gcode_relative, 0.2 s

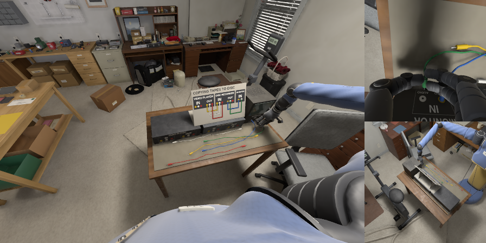R 610 -801 47, 12 3 -99, -4 100 3, 1, tips 0 -13 160, 15 7 160, -15 13 162. Base. Camera 131 -28 812, 65 -15 -75, -23 -97 -1

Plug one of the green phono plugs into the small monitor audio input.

G91 G1 X4.9 Y0.3 Z-0.4 A0.3 B-4.3 C-1.2 S0.0
